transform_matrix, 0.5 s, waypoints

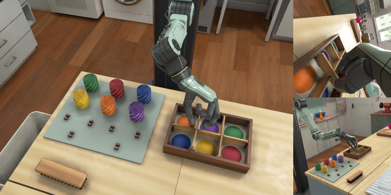R 704 -97 89, 49 -13 -86, 32 95 4, 24, tips 19 34 149, 30 76 150, 8 78 150, -14 51 74. Camera 1175 -313 801, -64 6 -76, 13 99 -3
matrix: -0.814 0.316 0.488 0.704 0.291 0.948 -0.130 -0.097 -0.503 0.036 -0.863 0.089; gripper: 0.024; thumb: 0.019 0.034 0.149; index: 0.030 0.076 0.150; middle: 0.008 0.078 0.150; ring: -0.014 0.051 0.074

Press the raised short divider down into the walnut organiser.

matrix: -0.785 0.420 0.455 0.706 0.364 0.908 -0.208 -0.118 -0.501 0.002 -0.866 0.094; gripper: 0.022; thumb: 0.019 0.036 0.149; index: 0.030 0.077 0.150; middle: 0.008 0.077 0.150; ring: -0.014 0.048 0.079
